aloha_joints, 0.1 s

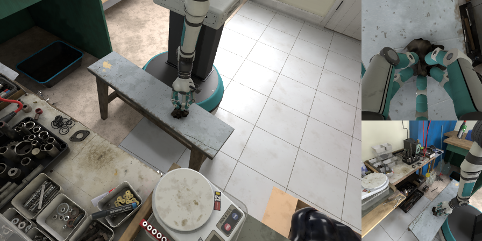R joints -34 65 135 0 -45 108, 348 192 440, 35 23 -91, 29 -95 -13, 28, tips 0 -22 147, 21 -6 146, 13 18 146, -13 18 147, -21 -7 147. Torso joints 481. Camera 924 451 1259, -51 -22 -83, -52 85 9
[-0.586, 1.132, 2.349, 0.001, -0.778, 1.886, 0.17, 0.000, -0.022, 0.147, 0.021, -0.006, 0.146, 0.013, 0.018, 0.146, -0.013, 0.018, 0.147, -0.021, -0.007, 0.147, 0.481]

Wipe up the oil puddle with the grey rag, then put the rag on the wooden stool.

[-0.587, 1.082, 2.382, 0.001, -0.762, 1.887, 0.21, 0.000, -0.026, 0.147, 0.025, -0.008, 0.146, 0.015, 0.021, 0.146, -0.015, 0.021, 0.147, -0.024, -0.008, 0.147, 0.481]
